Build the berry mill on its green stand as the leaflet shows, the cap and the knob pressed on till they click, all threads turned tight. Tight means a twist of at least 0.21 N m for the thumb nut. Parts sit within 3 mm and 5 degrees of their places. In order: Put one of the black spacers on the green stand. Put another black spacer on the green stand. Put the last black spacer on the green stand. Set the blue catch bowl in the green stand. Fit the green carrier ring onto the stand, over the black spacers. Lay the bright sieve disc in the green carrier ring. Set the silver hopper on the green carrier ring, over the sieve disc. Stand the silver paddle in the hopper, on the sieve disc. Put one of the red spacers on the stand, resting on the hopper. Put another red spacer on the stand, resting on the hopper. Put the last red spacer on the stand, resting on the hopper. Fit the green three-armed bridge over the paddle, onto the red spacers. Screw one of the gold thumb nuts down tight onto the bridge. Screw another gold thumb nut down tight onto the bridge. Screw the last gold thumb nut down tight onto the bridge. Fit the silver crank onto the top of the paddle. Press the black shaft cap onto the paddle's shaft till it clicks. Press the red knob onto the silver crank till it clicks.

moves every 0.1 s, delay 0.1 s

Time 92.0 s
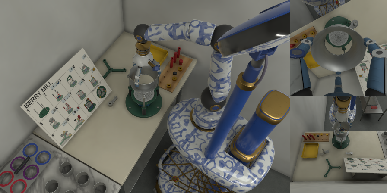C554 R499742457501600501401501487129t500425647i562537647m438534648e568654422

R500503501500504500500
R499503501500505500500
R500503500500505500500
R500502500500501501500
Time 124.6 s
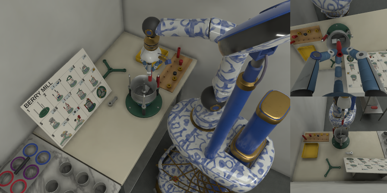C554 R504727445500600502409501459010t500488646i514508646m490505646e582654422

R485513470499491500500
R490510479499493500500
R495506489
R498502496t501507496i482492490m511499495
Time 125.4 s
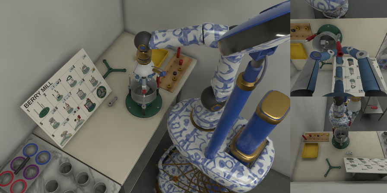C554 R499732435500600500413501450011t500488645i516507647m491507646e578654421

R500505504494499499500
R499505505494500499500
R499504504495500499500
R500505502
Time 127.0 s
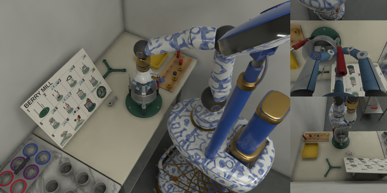C554 R499754436502600492414498450010t500489645i516510646m493506644e568654421

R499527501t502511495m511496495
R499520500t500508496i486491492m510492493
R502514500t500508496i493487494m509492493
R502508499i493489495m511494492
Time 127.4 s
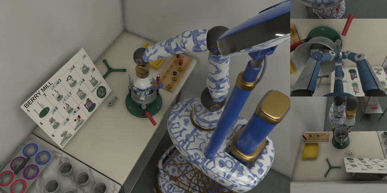C554 R499761437502600492414498450000t500493643i502508641m495502643e564655421

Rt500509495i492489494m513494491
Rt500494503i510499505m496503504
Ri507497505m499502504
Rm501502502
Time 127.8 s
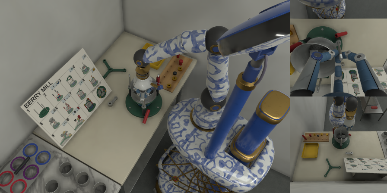C554 R499762437502600492414498450006t500488646i507510646m493503646e563655421

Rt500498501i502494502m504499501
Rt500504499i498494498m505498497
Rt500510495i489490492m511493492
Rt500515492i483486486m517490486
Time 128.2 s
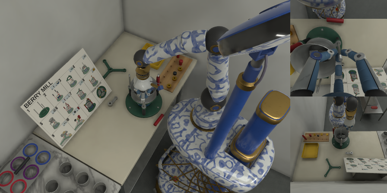C554 R499762437502600492414498450001t500491645i508509647m496502645e563655421

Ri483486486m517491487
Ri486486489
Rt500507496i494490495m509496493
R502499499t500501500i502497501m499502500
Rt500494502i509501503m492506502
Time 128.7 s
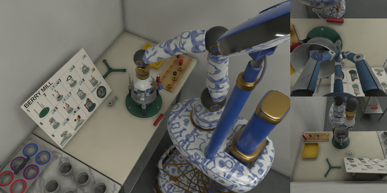C554 R499762437502600492414498450000t500491645i501509643m496501644e563655421

Rt500489501i514504503m488509502
Rt500490501i513503502m489508502
Ri511501501
Rt500495501i506498501
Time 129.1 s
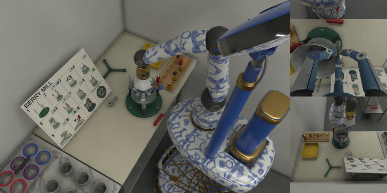C554 R499762437502600492414498450022t500482646i515513646m484509646e564655421

Rt500496501m497501501
Rt500496501m497501500
Rt500496501m497501500
Ri499500500m497501500
hold
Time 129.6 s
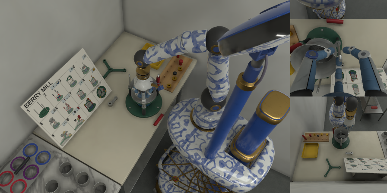C554 R499762436502600492414498450026t500479646i518510647m482511646e564655421

hold
R500489500500505500500m498500501
R501478498500510499500t500493502i503502500m495502501
R502472493501519498500t500494500i506503500m494503500
R501473489502528498500t500496500m496502500
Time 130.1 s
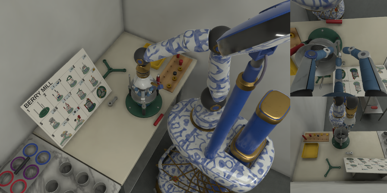C554 R499756436502600492409499459032t500475647i519511647m479512647e569654421

R501480487502534498500t500499499
R502488486501536498500
R503495485501538498500
R503499485501538498500
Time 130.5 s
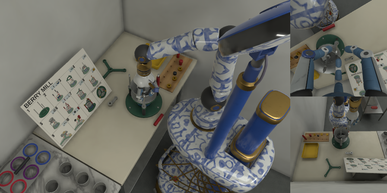C554 R500748430501600494400502508038t500472647i523513647m476513647e574654420

R502500485501538498500
R502500485501538498500
R502500485501538498500
R503500485501537499500
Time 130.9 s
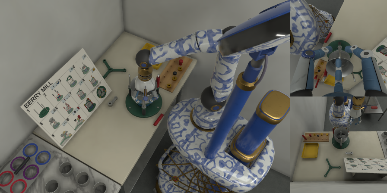C554 R501748424501600496420503560039t500473646i524514647m476513647e576654420

R503500485501537499500
R503499485501537499500
R502499485501537499500
R502500485501538500500
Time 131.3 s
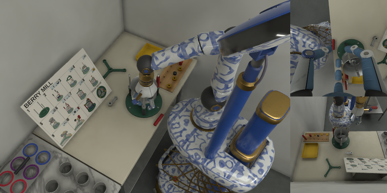C554 R502748417501600498464502593039t500473646i524514647m476513647e577654419

R502500485501538500500
R503500486500537500500
R503500486500536500500e501500502
R502500487501535500500
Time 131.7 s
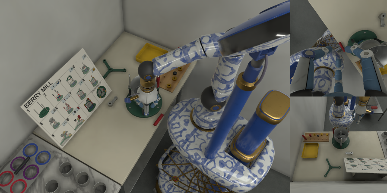C554 R503748410500600499525501597039t500473646i524514647m476513647e578654418

R501500490501530500500
R501500493500523500500
R501499496500513500500
hold
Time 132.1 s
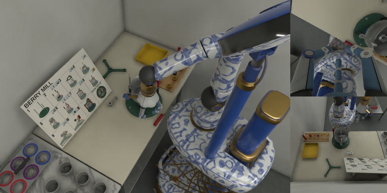C554 R503748407500600500555500584039t500473646i524514647m476513647e578654418

R500500500
hold
hold
hold
B500496500
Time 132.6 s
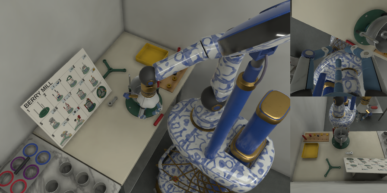C554 R503748407500600500556500583039t500473646i524514647m476513647e578654418

B501485500
B503472500
B504463500
B504461500
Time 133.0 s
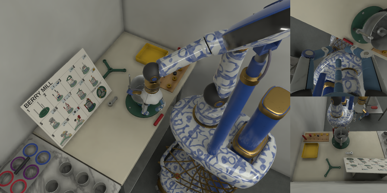C554 R509748415500600500556500583039t500473646i524514647m476513647e584654427

B503468500
B501481500
hold
hold
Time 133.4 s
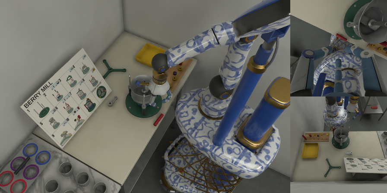C554 R515748422499600500556500583039t500473646i524514647m476513647e590654434

hold
hold
hold
hold
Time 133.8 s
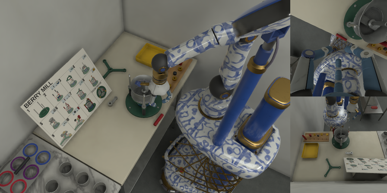C554 R515748422500600500556500583039t500473646i524514647m476513647e590654434

R500509500
R500519500
R500528500
R501534500
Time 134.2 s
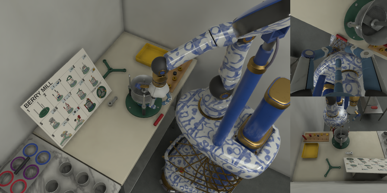C554 R515756422500600500556500583039t500473646i524514647m476513647e586654433

R501541500
R500544500
R500546501
R501545501
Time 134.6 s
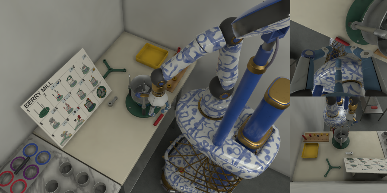C554 R515777422500600500556500583039t500472646i524514647m476513647e573655432

R501541500
R501536500
R500528500
R500520500
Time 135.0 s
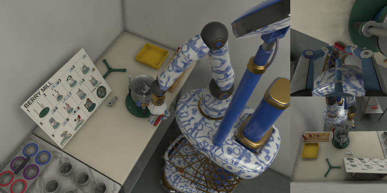C554 R515791422500600500556500583039t500472646i524514647m476513647e560659430

R501511500
R501504500500500500500
R500500500
hold
R500500500
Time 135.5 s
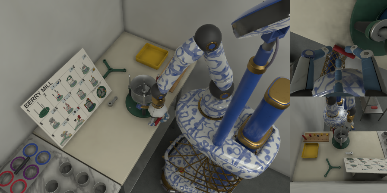C554 R515793422500600500556500583039t500472646i524514647m476513647e557660430

R499507499
R499514498
R499516499
R500514500
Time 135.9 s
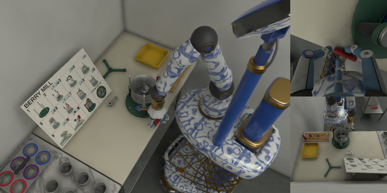C554 R515798422500600500556500583039t500472646i524514647m476513647e552662429

R500508500
R500503500
Rt500504501i496498501m505498500
hold
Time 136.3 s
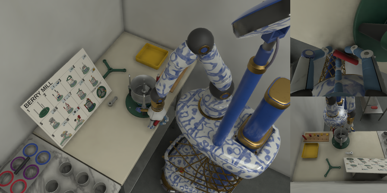C554 R515799422500600500556500583037t500473646i523514646m477513647e550663428

Rt500505500i496497500m505497500
Rt500506500i495496500m505497500
Rt500506500i495497500m505497500
Rt500505500i496497500m505497500
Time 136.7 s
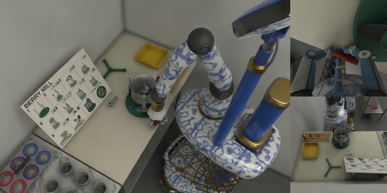C554 R515799422499600500556500583024t500479647i518511647m483510647e550663429

Rt500506500i496497500m505497500
Rt500506500i496497500m501499500
Rt500501500i499499500m503499499
Rt500503498i495497497m508496496
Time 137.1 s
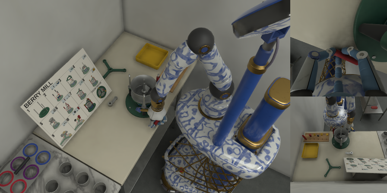C554 R515799422499600500556500583019t500483647i515509647m485508648e551663429

Rt500505497i491495495m512494494
Rt500508496i489495494m514493492
Ri490495495
hold
Rt500506498m513494494
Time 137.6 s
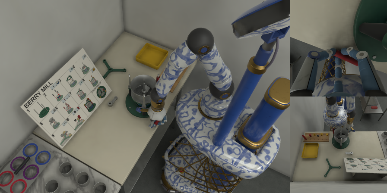C554 R515800422500600500556500583015t500485645i514508645m486507647e550663429

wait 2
R500491501i490496496m514494493
R500480501
R500471500
R500468500501498500500
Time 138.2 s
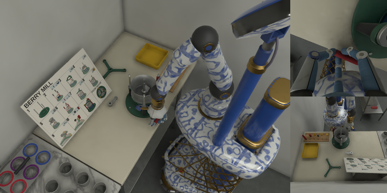C554 R515792422500600500556500583015t500485646i514508646m486507647e558660430

R499463499502494500500
R498457499504490500500i489497495
R497451498505487499500
R496448497507483499500
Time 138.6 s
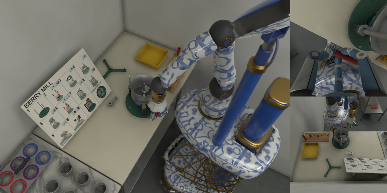C554 R514774421499600505545496589015t500485646i514508646m486507647e573655431

R494451497509478498500
R493457497511474497500
R491470496513471495500
R491481495513470495500
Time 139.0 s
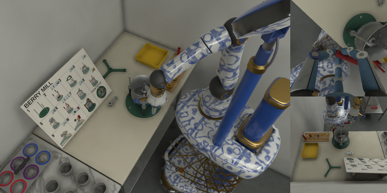C554 R511755420498598521504479598015t500485646i514508646m486507647e580654431

R491492495513471493500
R491499496513472492500
R490504495513472491500t500505498i488497495m514495493
R491507495513472490500
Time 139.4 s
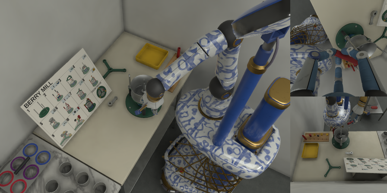C554 R507755419498593536466465587015t500485646i514508646m486507647e573656428

R491509496513473489500
R491509495513474489500t500504498i488497494
R491509496513474487500
R491509495513474486500
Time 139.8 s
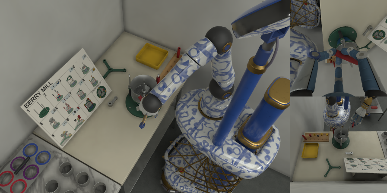C554 R504758418496585552429461559015t500485646i514508646m486508647e562659423

R491510496513476485500
R491509496513477484500
R492509495513477483500
R492509496513478482500
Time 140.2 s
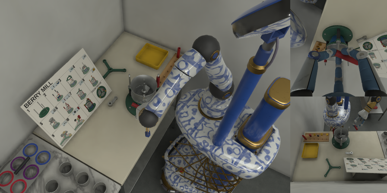C554 R499763416495574567405477518015t500485646i514508646m486508647e551664417

R491510496514479481500
R491510496514480480500
R491509495514480479500
R491509496514481478500
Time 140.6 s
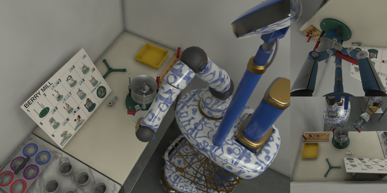C554 R496766415494563578400503490015t500485646i514508646m486508647e541672411

R491510496514483477500
R491510496514484477500
R491510496514485476500
R491509496514486476500
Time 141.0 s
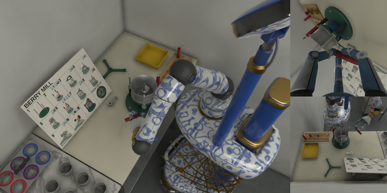C554 R492770413494548587413540472015t500485646i514508646m486508647e532682404

R491510496514487475500
R491510496514488474500
R492510496514489474500e489527483
R492510497514490474500e496525477
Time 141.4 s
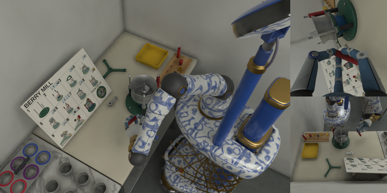C554 R488774412493530595445579471015t500485646i514508646m486508647e526694398

R492510497515491473500e502526471
R492510496514493473500e505527469
R493510496513494474500e506526472
R494509498512495476500t500503499i488498495m514496493e506525475
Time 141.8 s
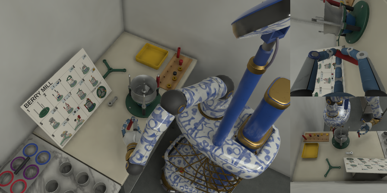C554 R485778411493516598479596483015t500485646i514508646m486508647e527705386

R495507499510497481500e505521482
R496505498507498487500e505516486
R498503499503499493500e504508492
hold
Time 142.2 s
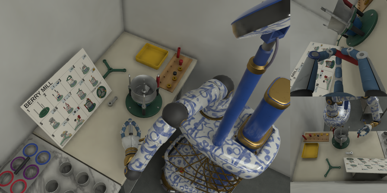C554 R483780410493507599500600493015t500485646i514509646m486508647e529712380

hold
hold
R501504500
R501509500
R500511499501499500500
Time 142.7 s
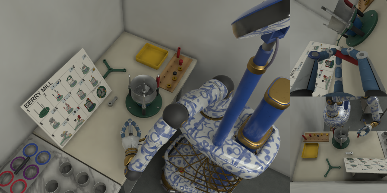C554 R483782410492507599500600493015t500485646i514509646m486508647e529714380

R500511499
R500510500
R500509500
R500505500
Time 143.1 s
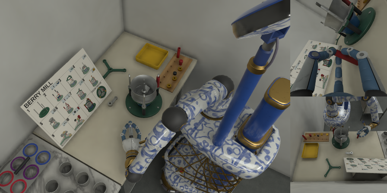C554 R483785410492506599500600494015t500485646i514509646m486508647e528718379

R500502500t500502499i491498496m511497495
Rt500501500i497500499m504499499
Rt500499500i500501500m499500500
Rt500499500i501501500m499501500
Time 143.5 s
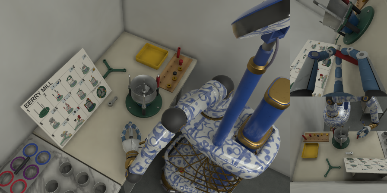C554 R483786410492506599500600494017t500484646i515508646m486508647e528718379

Rt500498500i501501500m499501500
Rt500498500i502502500m498502500
Rt500494500i505504500m494504500
Rt500491500i508505500m492506499
Ri506503500m494504499
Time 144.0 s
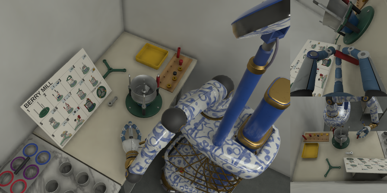C554 R483787410492506599501600494027t500479646i518511646m481510647e528718379

hold
hold
hold
hold
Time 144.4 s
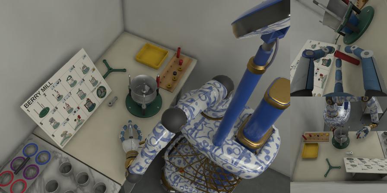C554 R483786410492506599501600494038t500473646i523513646m477513646e528718379

R501496492t500501500m501499500e505501494
R502491485i499500500e510500489
R502485484499501500500t500504498i495497498m505497498e510495491
R501480488t500502500i497498500m502499500
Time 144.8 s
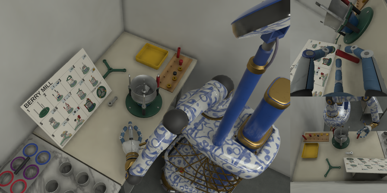C554 R483784406492507599501600493036t500474646i523513646m478513646e531717376

R501472495496501503500t500502499i498498499m503498499
R501468500492501506500t500499501i501501501m500500501
R500476503487502510500t500501500i499500500m501499500
R499488504484503513500t500503499i495497498m505497498
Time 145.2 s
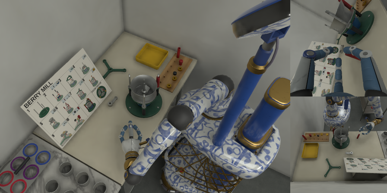C554 R483772404492518598492598482031t500476646i520512646m480511646e534704379

R499495504482504514500t500500501i500500501m501500500
R500498504481505513500t500502499i497498499m504498499
R500499504481506513500t500499501i501501501m499501501
R500500504482507513500i502501501m497502501
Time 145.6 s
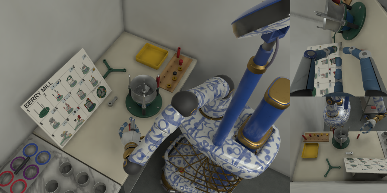C554 R483772405493541591471586458025t500478646i518510645m483510645e537692386

R500499504482508512500
R500499504481509511500
R500499504481509511500
R499499505481510511500
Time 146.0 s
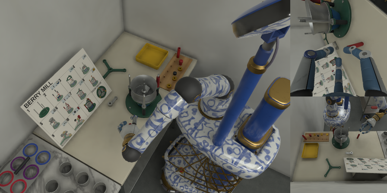C554 R483772406494560580453568445030t500477646i520512646m480512646e540682394

R500500505482511510500
R500500505481512509500
R500500504481512508500
R499500504482513507500
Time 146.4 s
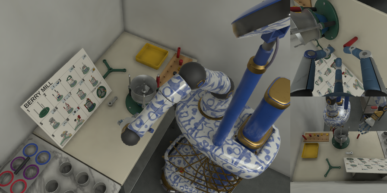C554 R483773408495579562434544439031t500477646i520512646m480512646e543674404

R499501504482514506500
R500502505482514506500
R500502505482514505500
R500502504482514504500
